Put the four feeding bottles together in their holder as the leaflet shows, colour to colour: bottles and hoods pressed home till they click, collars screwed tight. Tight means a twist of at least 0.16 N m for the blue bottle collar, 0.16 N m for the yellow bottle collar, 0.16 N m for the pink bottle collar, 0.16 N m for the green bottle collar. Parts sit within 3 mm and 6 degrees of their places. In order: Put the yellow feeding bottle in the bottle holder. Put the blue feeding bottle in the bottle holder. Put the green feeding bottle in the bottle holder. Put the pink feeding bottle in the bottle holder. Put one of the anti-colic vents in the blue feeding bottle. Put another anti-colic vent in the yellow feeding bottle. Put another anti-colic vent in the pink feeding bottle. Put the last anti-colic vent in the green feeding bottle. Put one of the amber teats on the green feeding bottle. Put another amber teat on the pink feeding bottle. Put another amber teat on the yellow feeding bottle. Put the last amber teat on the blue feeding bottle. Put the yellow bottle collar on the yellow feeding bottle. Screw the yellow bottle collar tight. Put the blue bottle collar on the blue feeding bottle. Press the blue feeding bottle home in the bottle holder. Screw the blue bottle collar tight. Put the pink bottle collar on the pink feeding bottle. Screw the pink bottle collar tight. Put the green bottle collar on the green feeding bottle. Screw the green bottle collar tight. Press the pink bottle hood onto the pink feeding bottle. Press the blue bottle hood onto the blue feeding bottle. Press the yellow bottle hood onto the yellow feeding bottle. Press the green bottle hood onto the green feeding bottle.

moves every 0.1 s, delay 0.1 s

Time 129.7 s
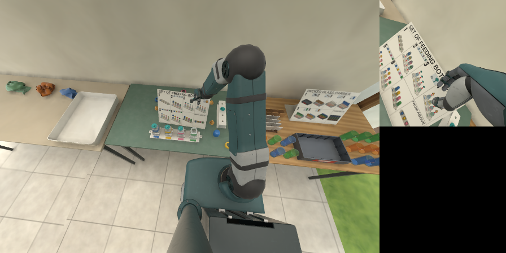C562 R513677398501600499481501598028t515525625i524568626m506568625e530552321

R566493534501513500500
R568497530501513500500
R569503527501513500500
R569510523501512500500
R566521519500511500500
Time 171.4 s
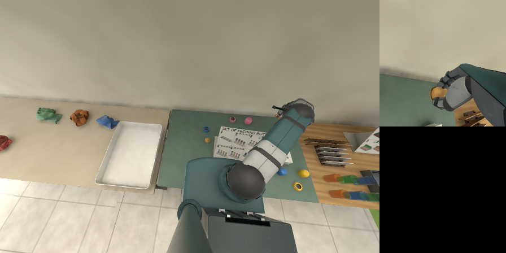C562 R674712390505600495565500576027t515525624i524566625m507568625e604606319

hold
B499500500
R500500500 B493500500
B481500500
B468500499
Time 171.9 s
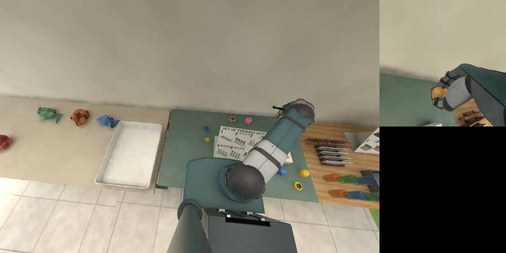C562 R674712389506600495565500576027t515525624i524566625m507568625e604606319

B456500499
B446500499
B440500499
B437500499
B436500499
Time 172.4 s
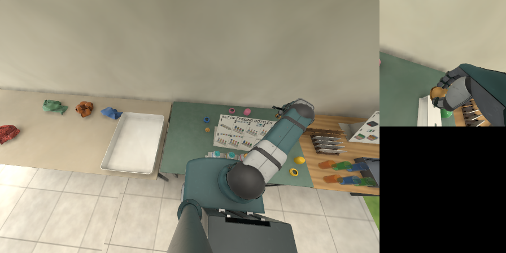C562 R674712390506600495565500576027t515525624i524566625m507568625e605606323

B439500499
B445500500
B455500500
B466500500
B480500500
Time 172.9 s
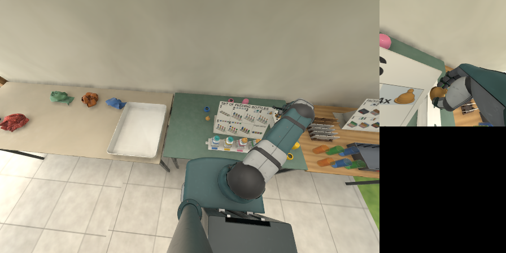C562 R674711390506600495565500576027t515525624i524566625m507568625e604606322

hold
hold
hold
hold
hold
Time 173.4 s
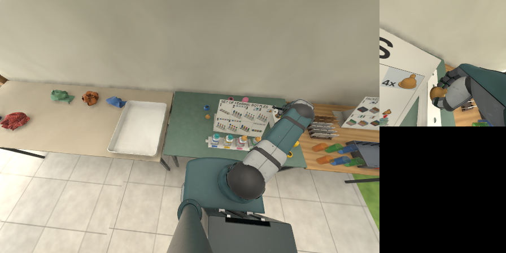C562 R674712389506600495565500576027t515525624i524566625m507568625e604606319

R499488500
R497476501
R491459500500499500500
R482448497500498500500
R468448496500497500500
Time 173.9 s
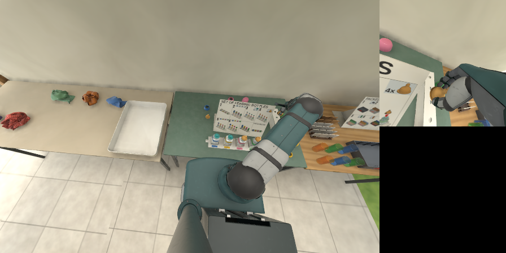C562 R672699390506600496565499576027t515525624i524566625m507568625e603596319

R455458494499496501500
R443472490499494501500
R435485487499493501500
R432496484499493501500
R432503481500493501500
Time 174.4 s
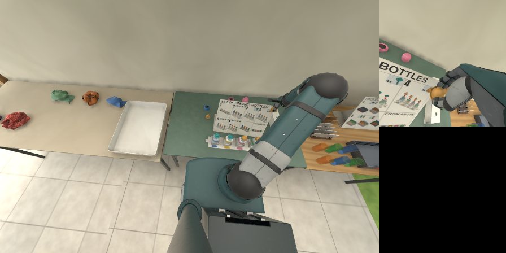C562 R645683384507600496557499582027t515525624i524566625m507568625e591567316

R432508478500493501500
R432510476499492501500
R434511473499492501500
R436513470499493501500
R438517467499493501500
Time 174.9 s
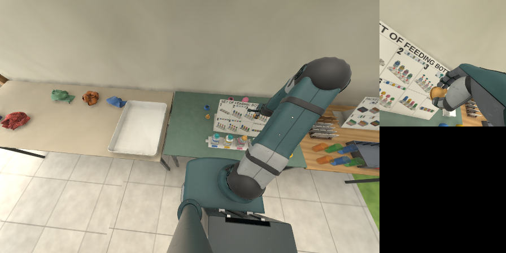C562 R611687371507600497545499589027t515525624i524566625m507568625e578555314

R441521464500492501500
R445526463500493500500
R451532464500493501500
R460541469499494501500
R471545476499496501500
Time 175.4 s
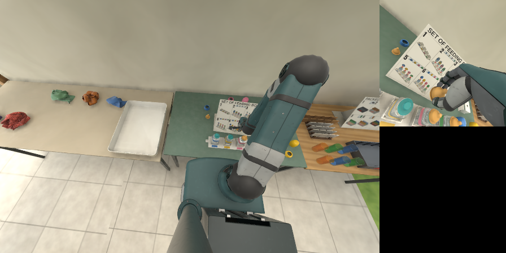C562 R583701352508600498533499594027t515525624i524566625m507568625e572558321

R484540487
R494531495500499500500
R498517499
hold
hold
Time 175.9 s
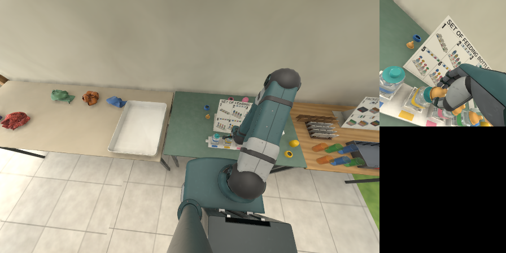C562 R577717347507600498530500595027t515525624i524566625m507568625e574577332

R500500500
R500501500
R497506502501499500500
R494511503502499500500
R495513502
R498511501t501508498m499497499
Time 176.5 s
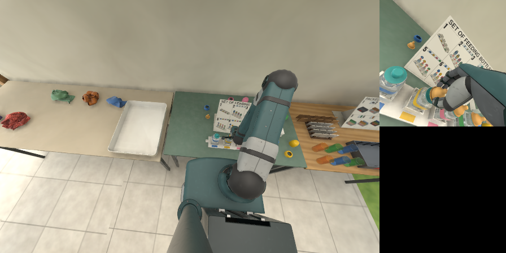C562 R576719347507600499530499595027t515525624i524566625m507568625e573580334

Rt500503500i500498500m500499500
Rt500499500i500501500m500501500
R500499500t500497500i500503500m500503500
R500499500t500495500i500505500m500505500
Rt500494500i500508500m500506500
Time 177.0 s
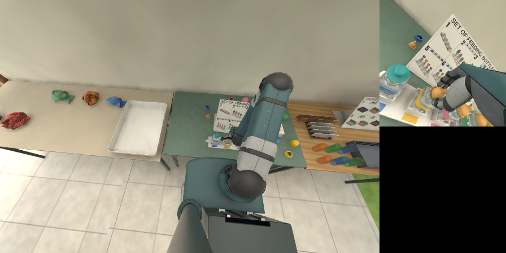C562 R575722348507600499530498596030t515523625i524568626m506569625e573583335

Rt500497500i500506500m500504500
Ri500503500
hold
R500498500
R499489501500499499500
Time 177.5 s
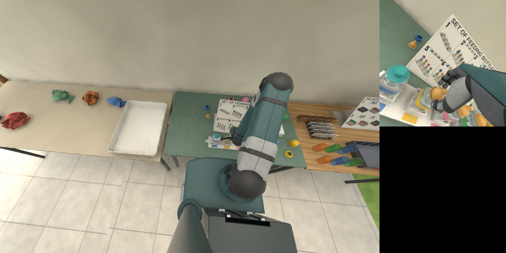C562 R575721348507600499530498596041t515519625i524575626m506575625e573583335

R497480505500498499500
R491474514500494499500
R484474525499490498500
R474482538499485497500
R466491548499482496500
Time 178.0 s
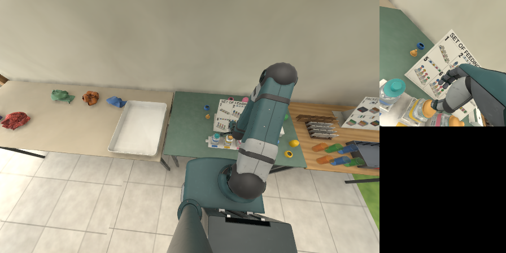C562 R571710355510600500519498598041t515519625i524575626m506575625e567572332

R461499552499481496500
R460505553500481495500
R460510553500482495500
R460514552500483495500
R463517553501484495500
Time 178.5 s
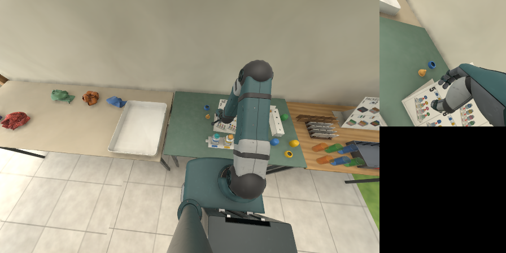C562 R552712383518598503484500599041t515519625i524575626m506575625e550572336

R467521553502485494500
R475527550502488495500
R483535544502491496500
R490542533502494497500
R496545522502496498500
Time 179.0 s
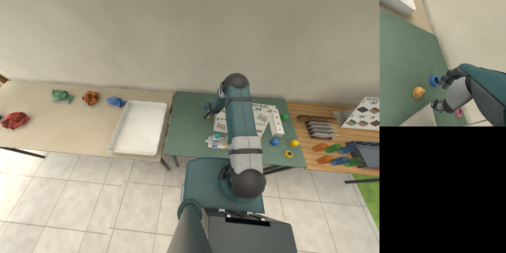C562 R539726408526596510463501593041t515519625i524575626m506575625e541591343

R499540511
R500530503
R500516499501500500500
R500506499
hold
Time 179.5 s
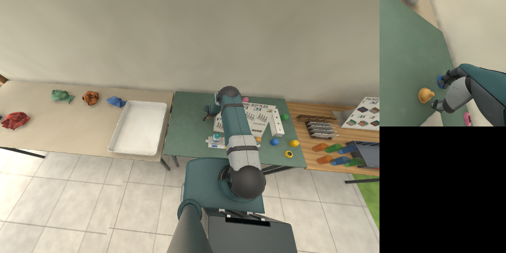C562 R539742413527596511461500592041t515519625i524575626m506575625e540609346

hold
R501507500
R501515499
R501520499
R501521500t500506500i500494500m500495500
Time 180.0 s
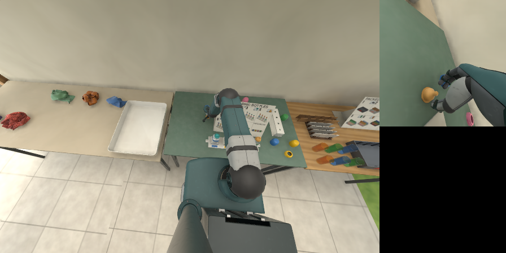C562 R539746412527596512461500592041t515519625i524575626m506575625e540613346

R500519500
R500515499t500506500i500494500m500495500
R500509500t500505500i500494500m500495500
Rt500504500i500494500m500495500
R500501500t500501500i499498500m500499500
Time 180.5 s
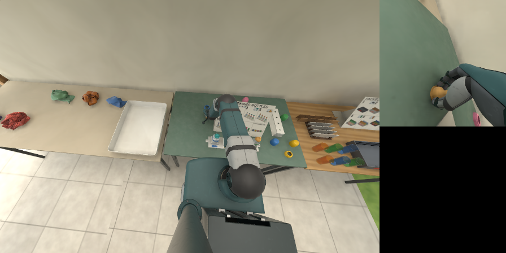C562 R539753412527595512461500592029t515525625i524568626m506569625e540622345

Rt500506498i499498499m500499499
Rt501507498
Rt501508498i500496499m500497499
Rt501507499m500496499
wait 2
R500484499
R501466498
R502447495
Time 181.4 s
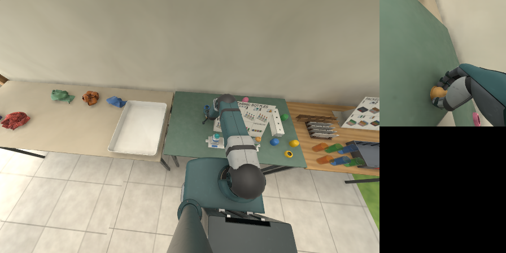C562 R539751412527595512461500592027t515525624i524566626m506568625e540619346

R503437488500501500500
R506435479
R508438469499502500500
R510447457
R512457448499502500500
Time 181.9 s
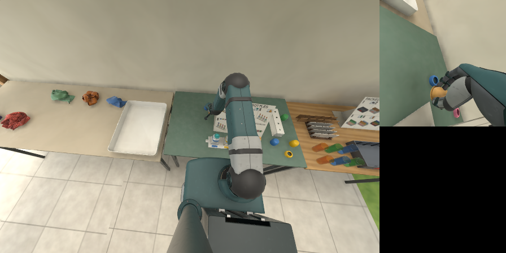C562 R541721404527595512462499592027t515525625i524566626m506568625e541587342

R513468439499503500500
R512478434499503500500
R511489431499503500500
R510499431499503500500
R508511437499503500500
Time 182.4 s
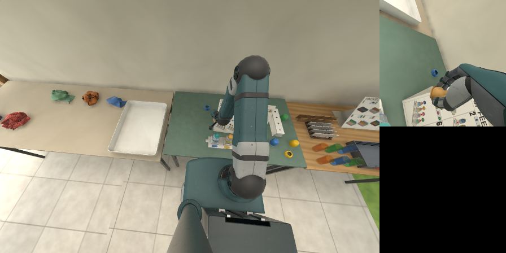C562 R546705372528596511466499594027t515525625i524566626m506568625e545566333

R507521446
R504527466499502500500
R502527486
R501517497
hold
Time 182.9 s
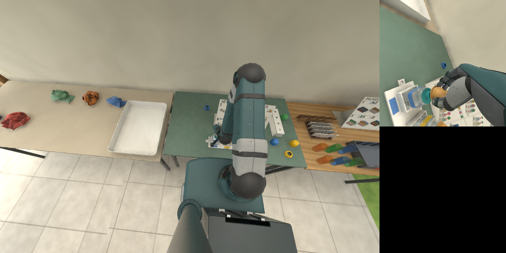C562 R549715349528596509470500595027t515525625i524566626m506568625e548578339

hold
hold
R500507500502499499500
R500513500503499499500
R500514500
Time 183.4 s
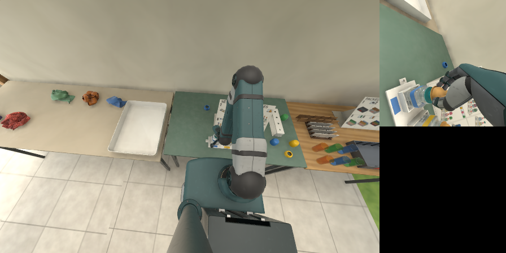C562 R549718349528595510469499595027t515525625i524566626m506568625e548581340

R500510500t501505499i499497499m500498499
Rt500502500i500499500m500499500
Rt500499500i500501500m500501500
R500499500t500497500i500503500m500503500
Rt500495500i500505500m500505500
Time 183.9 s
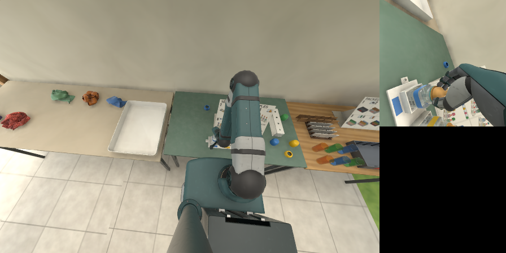C562 R549722349529595511469498595028t515524625i525567626m506569625e548587342

R500499500t500494500i500508500m500506500
Rt500496500i500506500m500503500
Rt500499500
Ri499500500
R501498500
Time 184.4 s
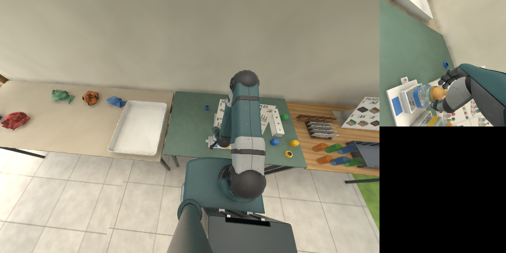C562 R549722349529595511469498595041t515519625i524575626m506575625e548586342

R504489502500501500500
R509480506500504501500t500495500i500505500m500505500
R524476514500509502500t500490500i500510500m500510500
R540477521499514503500
R554483526499518504500
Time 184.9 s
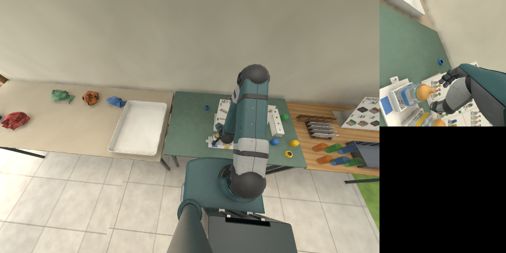C562 R556714354528596509478498598054t515513625i524582626m506582625e552578339

R563490525499521504500
R568495521499521504500
R571498516500521504500
R572502510500520504500
R572504505501520503500
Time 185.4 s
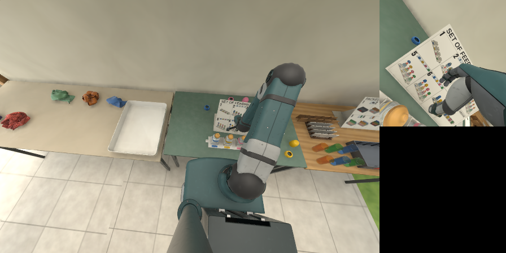C562 R588710365521598498516499599060t515509625i524584626m506585625e571570330

R573506500501519503500
R573507496501519503500
R572508491501519503500
R571508487502518503500
R570509482502518502500
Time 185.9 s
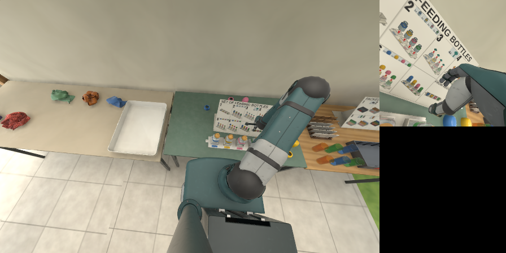C562 R625713364512599494549500587060t515509625i524584626m506585625e590576322

R568510478502517502500
R567511474502517502500
R565512471502517502500
R563513468503517502500
R561514465503516501500
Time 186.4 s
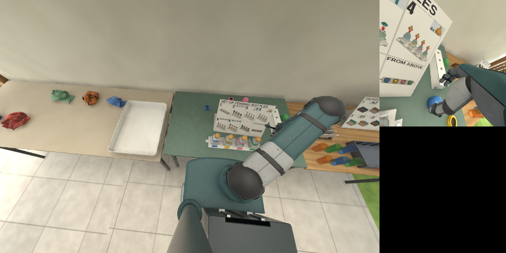C562 R660719352505600494574500568060t515509625i524584626m506585625e606585311

R560516461502515501500
R557519459502515501500
R553524458503515501500
R548529458503514501500
R539535463502511500500
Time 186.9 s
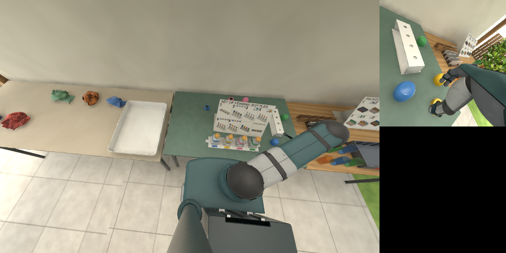C562 R689729333500600498590501544060t515509625i524584626m506585625e619601298

R530540469501509500500
R516538481501505499500
R506531492
R500518498500500499500
hold
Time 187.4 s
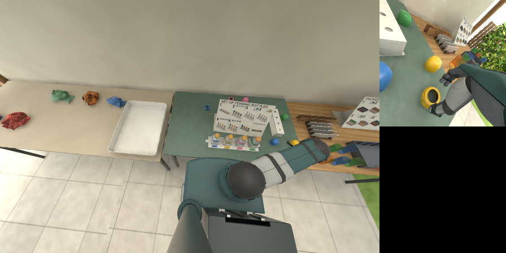C562 R700746322500600500594500534060t515509625i524584626m506585625e622624290

R500501500
hold
hold
R499508501
R498515502
